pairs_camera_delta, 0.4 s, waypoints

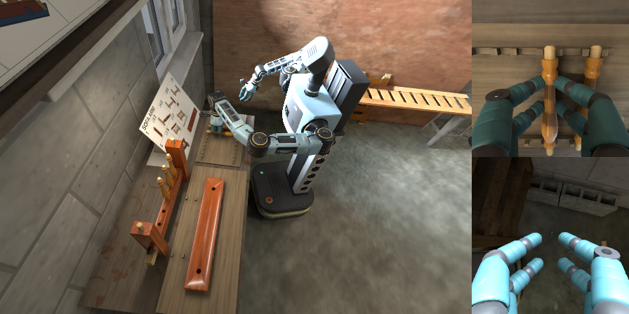R 52 -412 1572, -49 58 65, -16 -79 59, 19, tips 18 -18 131, 19 18 131, -19 17 131, -19 -17 131. L -101 -138 1230, -6 60 80, 12 -79 60, 7, tips 19 11 130, 19 -12 131, -19 -14 131, -19 12 131. Base. Camera 1742, 5 -60 -80

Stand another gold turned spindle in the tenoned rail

R: position x=+0 y=+0 z=+0 rotation rx=+0.1 ry=+0.0 rz=+0.0 thumb thumb_x=+0 thumb_y=+0 thumb_z=+0 index index_x=+0 index_y=+0 index_z=+0 middle middle_x=+0 middle_y=+0 middle_z=+0 ring ring_x=+0 ring_y=-1 ring_z=+0 | L: position x=+1 y=-46 z=-78 rotation rx=+0.0 ry=-0.2 rz=+0.0 grip=-7 thumb thumb_x=+0 thumb_y=-13 thumb_z=-6 index index_x=+0 index_y=+21 index_z=-11 middle middle_x=+0 middle_y=+23 middle_z=-11 ring ring_x=+0 ring_y=-22 ring_z=-11 | base forward=+0 left=+0 turn_left=+0.0
